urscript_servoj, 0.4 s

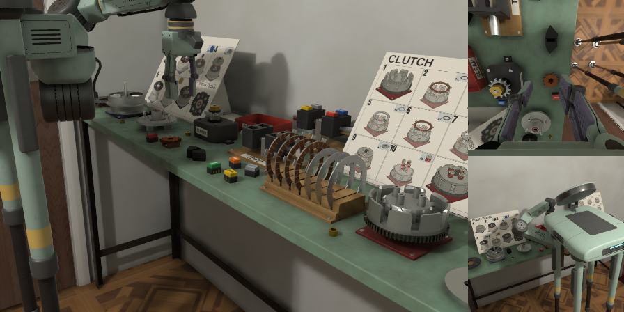R joints -74 114 56 130 50 98 24, 513 -10 157, 0 1 -100, -100 -1 0, 49. Torso joints 591. Base. Camera -61 -1011 356, 57 76 -31, 81 -59 1
servoj([-1.2850, 1.9905, 0.9858, 2.2623, 0.8781, 1.7121, 0.4135])
rq_move(150)
set_torso([0.591])
set_base([0.000, 0.000, 0.0000])

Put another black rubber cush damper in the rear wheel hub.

servoj([-1.0073, 1.9395, 1.0912, 2.3546, 0.9749, 1.6215, 0.1159])
